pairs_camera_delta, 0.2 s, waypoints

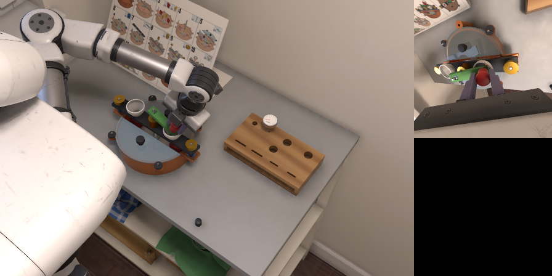R -81 -35 1257, -31 38 87, 73 68 -3, 28. Base. Camera 1949, 1 -61 -80

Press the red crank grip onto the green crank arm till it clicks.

position x=-3 y=+7 z=+12 rotation rx=+0.5 ry=-0.5 rz=+0.4 grip=-28
